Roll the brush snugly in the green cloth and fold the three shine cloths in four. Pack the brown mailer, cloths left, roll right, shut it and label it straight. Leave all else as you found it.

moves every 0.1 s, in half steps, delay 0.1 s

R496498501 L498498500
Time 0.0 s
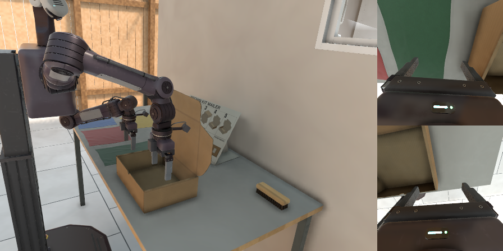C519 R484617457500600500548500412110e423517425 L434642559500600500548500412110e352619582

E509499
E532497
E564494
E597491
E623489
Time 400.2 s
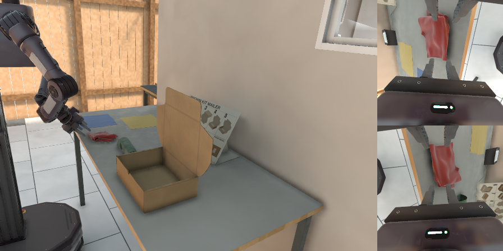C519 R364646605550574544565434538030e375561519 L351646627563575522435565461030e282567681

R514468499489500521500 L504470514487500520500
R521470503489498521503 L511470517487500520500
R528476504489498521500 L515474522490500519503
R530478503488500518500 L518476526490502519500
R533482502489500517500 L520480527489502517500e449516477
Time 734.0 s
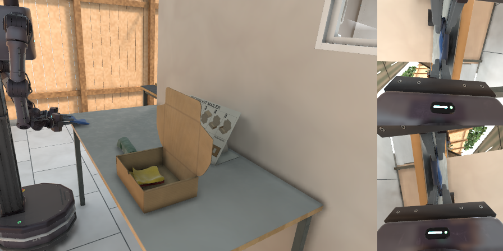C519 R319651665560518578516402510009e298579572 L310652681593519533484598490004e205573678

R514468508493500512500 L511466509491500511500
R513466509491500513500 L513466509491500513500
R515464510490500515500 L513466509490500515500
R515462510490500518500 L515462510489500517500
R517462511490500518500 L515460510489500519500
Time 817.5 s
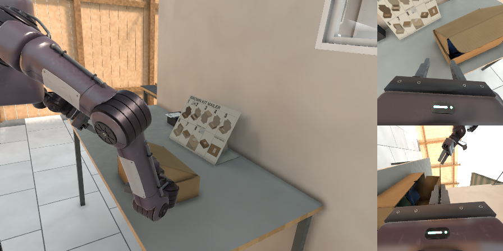C519 R462611460446500584495400497003e470542374 L414608525574563523507527404056e314525556

R502516501521502466500 L497482501507518519506
R502516501521502466504 L498484499509520520500
R503518502521500466500 L503486499509520520506
R503518502521500466500 L509488496507520519500
R502518504521502466500 L515488491507520519507
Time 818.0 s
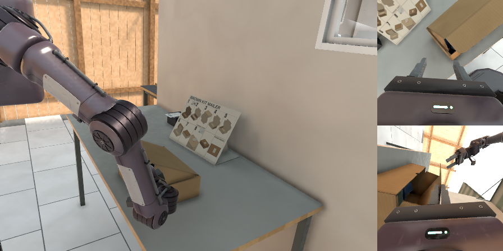C519 R463616460446500584466409478004e467549378 L415604525565574515484533407068e313517557

R504516505521502466500 L522490488508520521500
R507516504520502468500e485522505 L528490485508520521507
R508516503520500468504e483520504 L534490484509520520500
R508514503519500470500e483524513 L539490480509520520506
R505512503519502470500 L543492477509520520500
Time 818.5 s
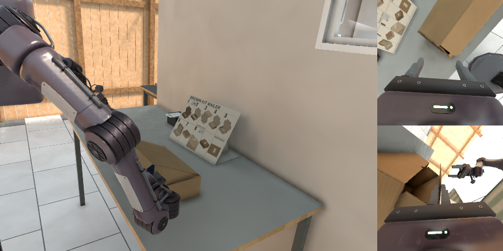C519 R465621461446500584441428462005e463556380 L423601522553584510461535415088e328526561

R505512503518502471500 L543494477509520520506
R507510504517502473500 L539494475509518520500
R507510504517500473500 L539496472509518520505e615520494
R505508503516500475500 L537496471507518519500e610502491
R504506505514502478500 L535498470507518519500e605488488
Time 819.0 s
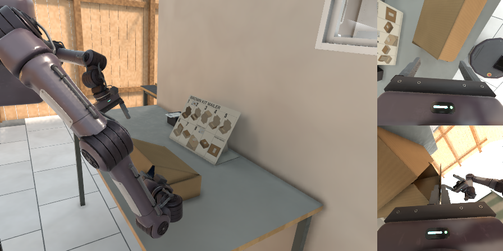C519 R467625463446500584426453452005e457562384 L436599515539592508440532427099e358533561

R504506505514502478500 L536502466506514516500e602476484
R502504504512500481500 L537506457506512513500e599472478
R502502501507500488500 L538510451505512510500e597468469
L541514446505512510500e597462462
L540518447505510510500e590466455
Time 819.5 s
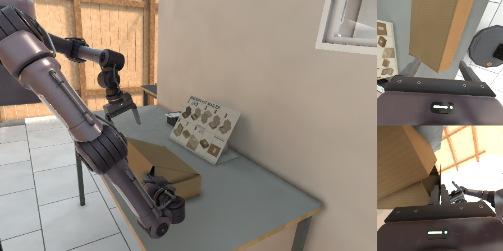C519 R469626464446500584420468449005e455565387 L447601504528596509427527437099e385525553

L537518452504510509500e578466452
R496496500 L532520461504510509500e564472455
R496496500 L525522471504510509500e552476459
L517524485502508508500e537480467
L512524496501506506500e523490479
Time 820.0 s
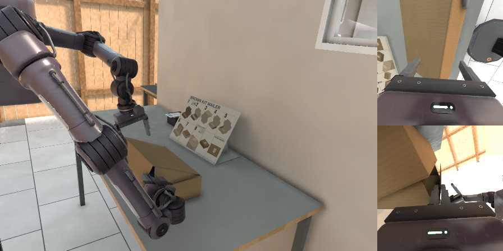C519 R469626463446500584420468449004e455564387 L456607493519598511419522446099e402518541

L508528503501504503500e510508488
L506534506
L503540507
L504538505
L501522503
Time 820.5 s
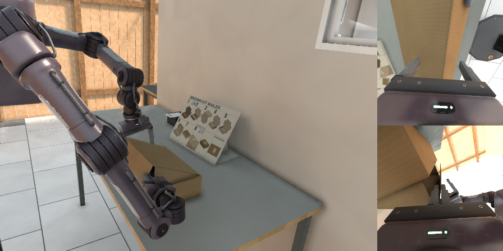C519 R469626463447499584420468449004e455565387 L459617494517598511417520448099e403522539

hold
hold
L497498501
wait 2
R494496501
L494498501
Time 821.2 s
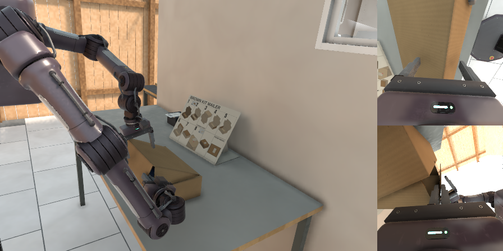C519 R468626463447499585420468449004e455565387 L460619494517598511417521448099e403522539

R494496501499500497500
hold
hold
L497500501
R497498501500500496490
R499500502502500494500
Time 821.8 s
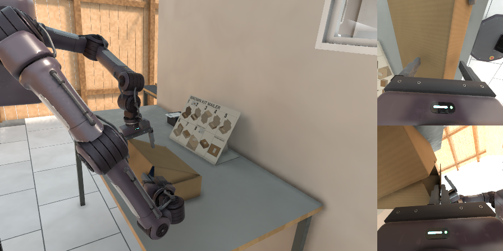C519 R468626463447500585420468450004e455564387 L459619495517598511417521448099e403522539

R500500504503500492500
R500502504505500492500 L497498501
R501502503506498490500
R501502503504498490500
R502502504504500490500
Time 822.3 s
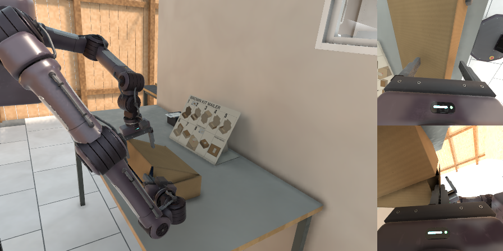C519 R470627464447500585418475448002e454566389 L459619495517598511417521448099e403522539

R501502503506500490500
R502502504506500490500
R502502504506500490500
R500500504504500490500
R500500504503500492500
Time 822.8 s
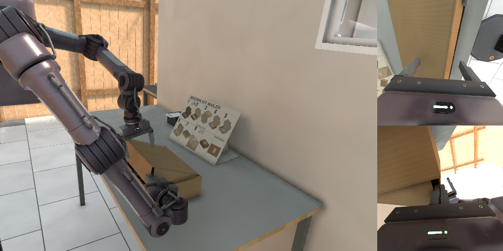C519 R471628465447500585417483447002e453567391 L459619495517598511417521448099e403522539

hold
hold
R497498501502500497500
hold
hold
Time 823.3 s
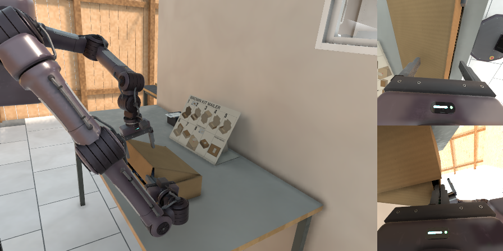C519 R471629465446500584417485447002e452567392 L459619495517598511417521448099e403522539

hold
R496500500502500497500 L494498498499500502500
R496502500503500495500 L490498496498500503500
R496504500503500495500 L489496495496500507500
R496504500503500495500 L489496495495500508500
R496504500503500495500 L489498495496500507500
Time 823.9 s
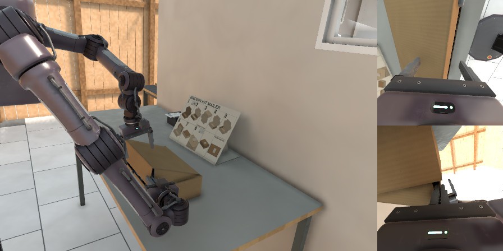C519 R471630465446500584416487447002e451568393 L458619494514599509417516447099e403522539

R494504501504500493500 L487498494495500508500
R493506500504500493500 L486498491495500508500
R494506501504500493500 L486498491495500508500
R496504500 L485500493495500508500
R496504500503500495500 L486502496496500507500
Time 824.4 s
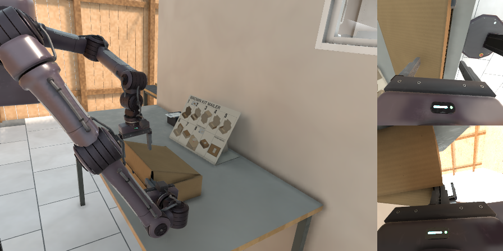C519 R471632465446500584416492446002e450569395 L455619492506600504416507447099e403523538

R496506500504500493500 L489510495
R496504500 L489518495
R496502500503500495500 L489522495
R496502500503500495500 L490522496
L494512498
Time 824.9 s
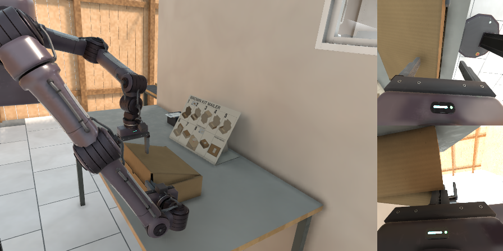C519 R471635465446500584416496446002e449570397 L453623490503600503416504446099e403526537

hold
hold
hold
hold
hold
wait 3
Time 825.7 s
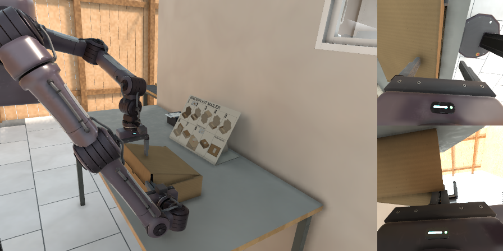C519 R471635465446500584416496446002e449570397 L453624490503600503416504446099e403526537

hold
hold
hold
hold
hold
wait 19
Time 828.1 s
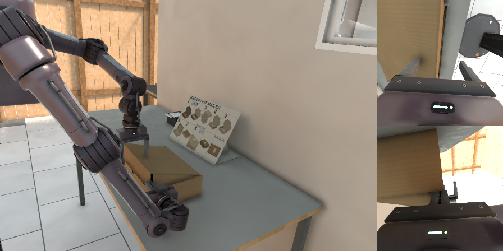C519 R471635465446501584416496446002e449570397 L453624490503600503416504446099e403526537

hold
hold
hold
hold
hold
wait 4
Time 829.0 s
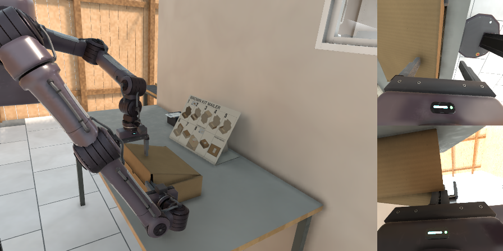C519 R471635465446501584416496446002e449570397 L453624490503600503416504446099e403526537

hold
R496496500504500498510
R494496498504500498507
hold
R492496497
R492496497500500500500
hold
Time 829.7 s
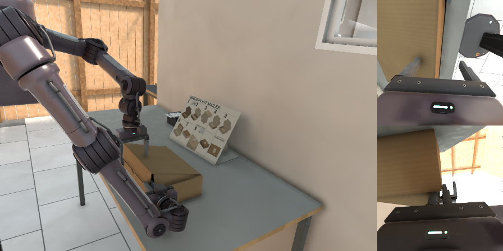C519 R470635465446500584416497446008e448570397 L453624490503600503416504446099e403526537

hold
hold
hold
hold
R503496488
R510496476
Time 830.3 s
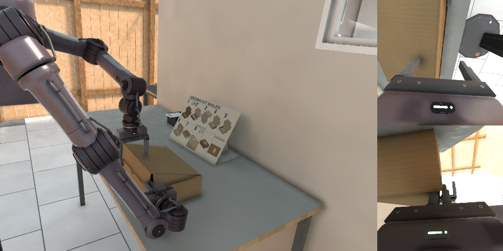C519 R470635464446500584416497446008e449570396 L453624490503600503416504446099e403526537

R516496470499500502500
R518496468497500501500e511492486
R518494468492500495500e521482466
R516492470485500490500e529474457
R516484475480500487500
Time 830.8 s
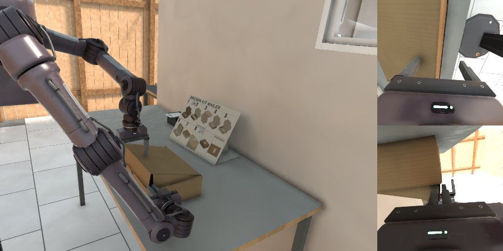C519 R475635457446503584416496446008e451568391 L453624490503600503416504446099e403526537

R512478477478500486500
R509476482481502488500
R502476489488500493500
R496470502496496495500e540456504
R494474498494496494500e561424496
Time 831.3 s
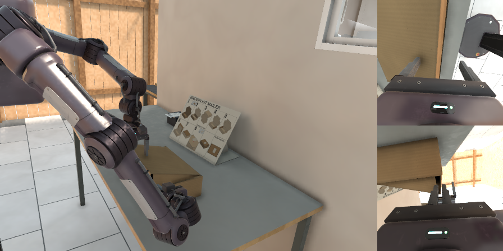C519 R479629451448524582415496447008e464556386 L453624490503600503416504446099e403526538

R507486481488504493500e564402474
R506486480487504494500e548396450
R493476489490498496500e529412450
R487474494493496496500e517440473
R489488498495498497500e507472493
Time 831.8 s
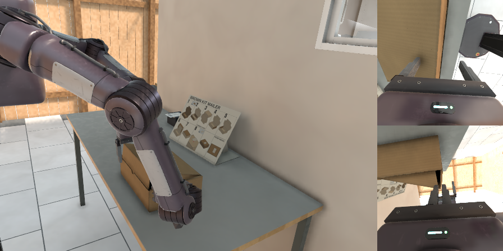C519 R481624448450533580415496448008e476531376 L453624490503600503416504447099e403526538

hold
hold
R497498501
hold
hold
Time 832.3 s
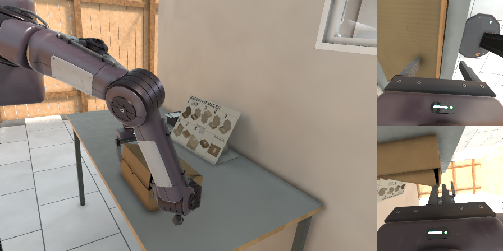C519 R480623448450534579415496448008e476530376 L453624490503600503416504446099e403526537

L496502500498500499500
L494504498
L494506498
L494508498
L494510498
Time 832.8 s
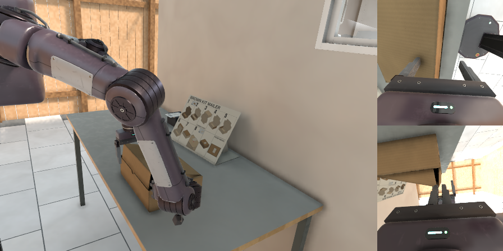C519 R480623448450535579415496448008e476530376 L452626490504600502416504446099e402527538

L494512498
L494512498
L494512498
L494512498
L496512500
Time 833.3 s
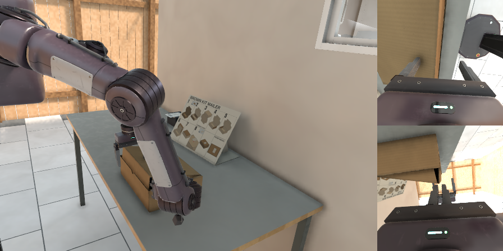C519 R480623448450534579415496448008e476530376 L451629489504600502416505446099e402529537

L496510500
L496510500
L496512500
L496512500
L496510500
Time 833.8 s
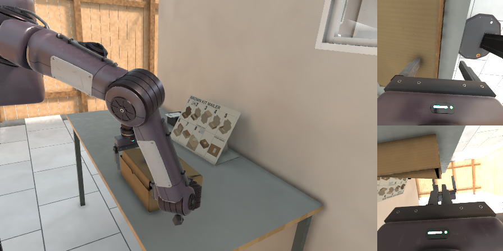C519 R480623448450534579415496448008e476530376 L451632489504600502416504446099e402530536

L496510500
L496510500
L496512500
L496512500
L496512500
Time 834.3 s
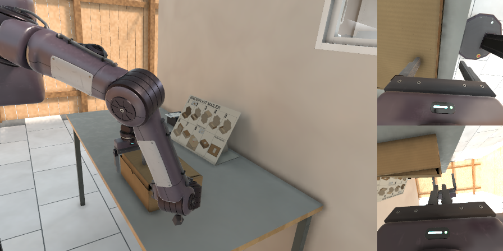C519 R480623448450534579415496448008e476530376 L451635489504600502416504446099e402532536

L496510500
L497508501e506498494
L497508501
L497506501
L497506501
